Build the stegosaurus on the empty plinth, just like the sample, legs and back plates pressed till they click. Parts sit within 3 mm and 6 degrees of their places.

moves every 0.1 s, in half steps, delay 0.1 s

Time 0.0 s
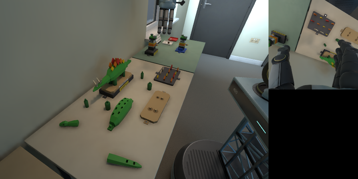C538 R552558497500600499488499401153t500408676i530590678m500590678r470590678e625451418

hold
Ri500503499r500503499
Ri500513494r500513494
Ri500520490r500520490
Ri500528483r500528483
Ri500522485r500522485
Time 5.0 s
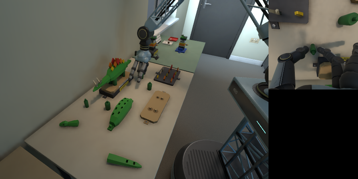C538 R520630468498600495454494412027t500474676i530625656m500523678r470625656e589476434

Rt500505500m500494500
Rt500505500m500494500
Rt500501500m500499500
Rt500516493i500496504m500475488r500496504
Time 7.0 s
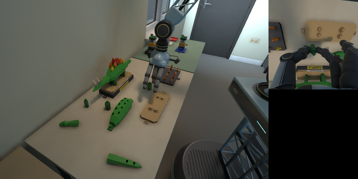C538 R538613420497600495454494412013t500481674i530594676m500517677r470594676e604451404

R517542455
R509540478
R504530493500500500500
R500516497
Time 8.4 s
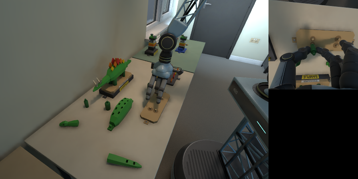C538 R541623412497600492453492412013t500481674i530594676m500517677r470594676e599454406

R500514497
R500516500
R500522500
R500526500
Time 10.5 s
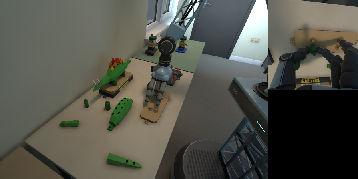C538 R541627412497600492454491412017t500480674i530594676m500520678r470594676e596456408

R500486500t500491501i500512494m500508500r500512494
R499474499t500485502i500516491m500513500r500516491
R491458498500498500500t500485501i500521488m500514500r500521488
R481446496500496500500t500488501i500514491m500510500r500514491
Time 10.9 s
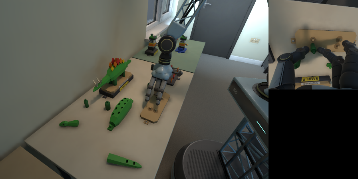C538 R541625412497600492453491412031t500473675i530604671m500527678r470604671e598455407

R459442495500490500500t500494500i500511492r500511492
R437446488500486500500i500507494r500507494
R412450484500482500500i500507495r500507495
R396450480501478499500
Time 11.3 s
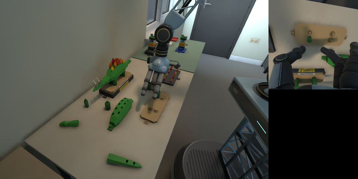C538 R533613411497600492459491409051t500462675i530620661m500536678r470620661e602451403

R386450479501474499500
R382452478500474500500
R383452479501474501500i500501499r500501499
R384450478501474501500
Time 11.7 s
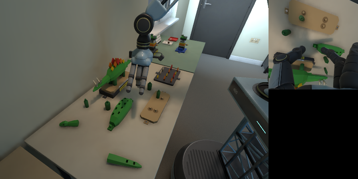C538 R510603407499600492476492403051t500462675i530623658m500536678r470623658e594455403

R383452476501474501500
R383454476501476501500r500502498
R380460476501474501500i500502498
R380466476501474501500
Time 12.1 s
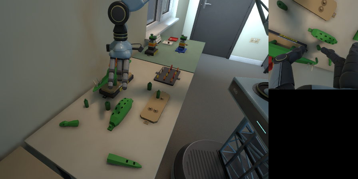C538 R486592402501600493494493400051t500462675i530623658m500536678r470623658e583462403

R379482478501474501500
R379496478501474501500
R392518479501476501500
R406538481500478503500
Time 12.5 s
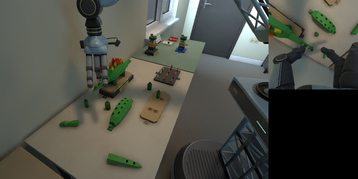C538 R461587397502600493514493401051t500462675i530623659m500536678r470623659e566475403

R426558486502482504500
R442574490502488504500
R459586492501492501500
R473590494501494501500
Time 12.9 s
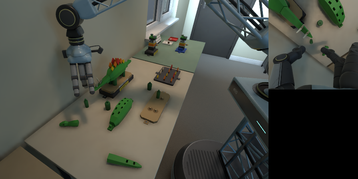C538 R444598394502600494526494404051t500462675i530623659m500536678r470623659e552491402

R486582498500496503500
R494566500
R499546501
R500530500
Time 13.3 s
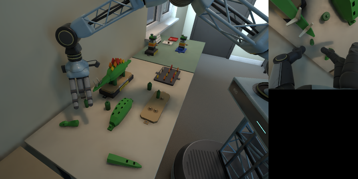C538 R440614393502600494530494405051t500462675i530623659m500536678r470623659e545501402

R500512500
hold
hold
hold
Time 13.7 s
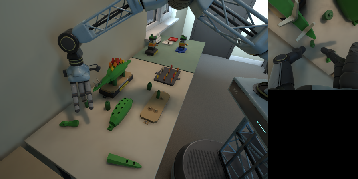C538 R440618394501600494530494405051t500462675i530623659m500536678r470623659e544503402

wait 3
R501506499t500503500i500502498m500497500r500502498
R500516500t500504500m500496500
R500528500m500496500
R500536500t500504500m500496500
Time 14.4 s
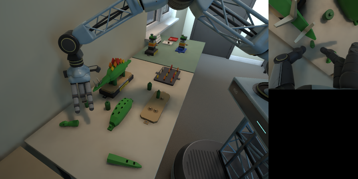C538 R440620394501600494529494405046t500464675i530622659m500533678r470622659e544503402

R500540500t500504500m500496500
R500538500t500504500m500496500
R500528500t500504500m500496500
R501516501t500504501m500496501
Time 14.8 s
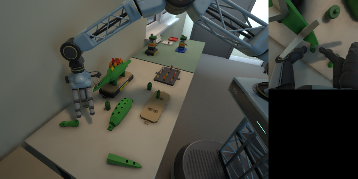C538 R440628393502600494529494405038t500468675i530622660m500529678r470622659e542507402

R501506501t500504501m500496501
Rt500504500m500496500
R500500500t500505500m500494500
Rt500505500m500494500
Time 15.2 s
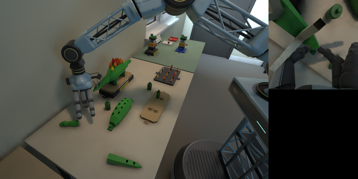C538 R440630394501600494529494405029t500472676i530622660m500525678r470622659e541508403

Rt500505500m500495500
Rt500505500m500494500
Rt500505500m500494500
Rt500501500m500498500
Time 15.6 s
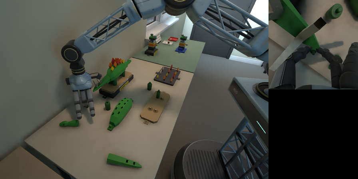C538 R440630394501600494529494405018t500478676i530622660m500518679r470622659e541509403

Rt500515494i500501499m500477489r500501499
R500498500t500530485i500497502m500456473r500497502
R500490500t500540476i500494505m500444457r500494505
R500476500i500492506m500446459r500492506
R503452500i500494504m500445459r500494504
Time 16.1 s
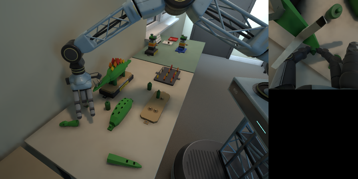C538 R440629394501600494529494405013t500480675i530616664m500516677r470616664e542508403

R504430501t500538478i500496503r500496503
R510410501501502499500i500499501r500499501
R516402501501504499500
R523402502500506500500
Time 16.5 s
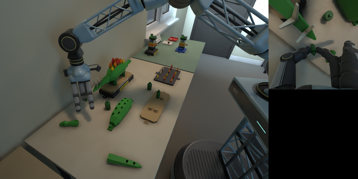C538 R441616394502600495529494404013t500481674i530608671m500517677r470608671e545501402

R533404506500506500500
R546410510499510499500
R557416509499512499500
R576428513499516499500
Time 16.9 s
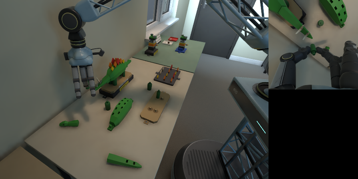C538 R448596395501600495524495403013t500481674i530608670m500517677r470608670e555487401

R593438515499520499500
R608454518500522497500
R617472518500524497500
R621492519500526497500
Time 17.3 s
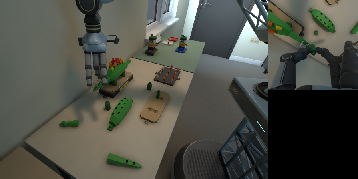C538 R466583397500600494511494401013t500481674i530608670m500517677r470608670e572469401

R624504519499526499500
R624514519499526499500
R621522519499526499500
R620528518500524497500
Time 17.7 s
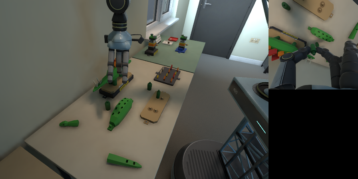C538 R492583401499600494492494400013t500481674i530608670m500517677r470608670e591455398

R620532518500524497500
R617538518500524497500
R612544517500524500500
R604548517500522500500
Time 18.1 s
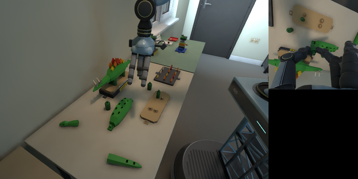C538 R516590405499600495474494403013t500481674i530608670m500517677r470608670e605448394

R595550515500520497500
R581556512500516497500
R570562510499514499500
R558568508500512500500
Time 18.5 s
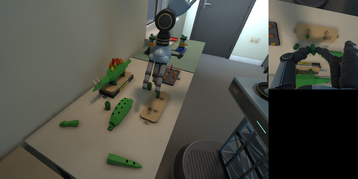C538 R536601408498600495461494408013t500481674i530608670m500517677r470608670e611445393

R546574507501510499500
R530570503501506499500
R517560502t500537479i500499500m500444458r500499500
R509542502
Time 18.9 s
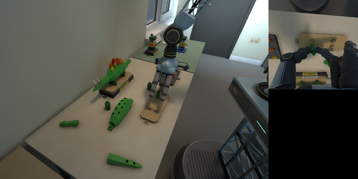C538 R546616409498600495454495411013t500481674i530608670m500517677r470608670e606448398

R503526500500500500500
R499512499i500495503r500495503
R500504500i500493504r500493504
hold
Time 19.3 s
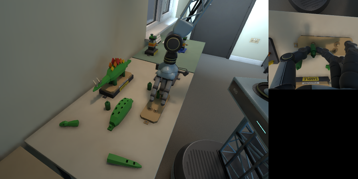C538 R547622409498600495454494412013t500481674i530606671m500517677r470606671e601451401

hold
Ri500497501r500497501
hold
hold
R499502499497500503500i500497501r500497501
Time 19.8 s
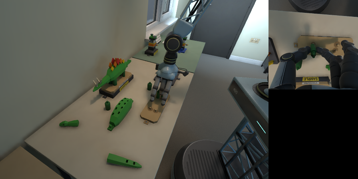C538 R547623409498600495454495412013t500481674i530598675m500517677r470598675e601451401

R497506497494500503500
R499510499
R500512500
R500514500
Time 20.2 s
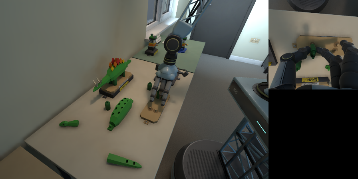C538 R547624409497600492454492412013t500481674i530596676m500517677r470596676e601452404

R501516499
R500522500
R500526500
R500524500
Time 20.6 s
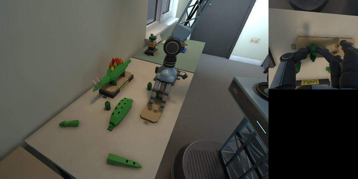C538 R547627409497600492454492412013t500481674i530596676m500517677r470596676e598454405

R499526499
R499526499
Ri500499501m500444460r500499501
R500516497
R500506497
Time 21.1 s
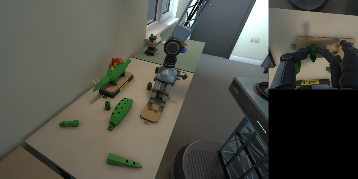C538 R547628409496600493454492412012t500482674i530596676m500517677r470596676e597455406

R500506500
R500506500
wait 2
R499504499t500520491m500467484
Rt500501500m500499500
R500502500t500499500m500500501
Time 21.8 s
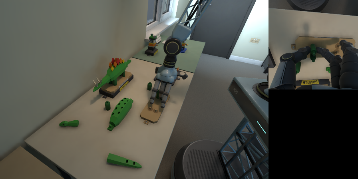C538 R547627409497600492454492412013t500481674i530595677m500517677r470595677e598454406

R500502500m500501500
R499500499t500500499
R499496499t500499500
R500486500t500496500i500502499m500504499r500502499
R499474501t500490501i500516491m500510500r500516491
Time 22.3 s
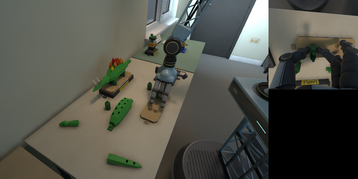C538 R547627409497600492454492412018t500478674i530595677m500520678r470595677e598454405

R496450507t500484501i500521488m500515500r500521488
R489432520t500485501i500520487m500514501r500520487
R469436551t500486501i500514490m500512501r500514490
R451456583501500499500i500509492m500508500r500509492
